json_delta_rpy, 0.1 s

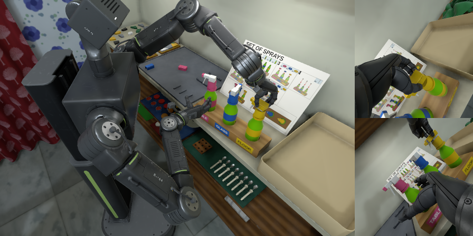R 367 131 984, 20 98 0, 98 -20 0, 81, tips 13 -11 103, 18 89 104, 3 89 105, -10 90 102, -23 85 87. L 594 3 1051, 1 -1 -100, -98 -21 0, 26, tips 11 -16 104, 20 -59 105, 5 -52 105, -8 -36 47, -18 -35 43. Base. Camera 285 -564 1569, -1 70 -71, 100 -2 -4

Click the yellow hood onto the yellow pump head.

{"left": {"position": {"x": 0.3, "y": -0.1, "z": -1.6}, "grip": 0.15}}
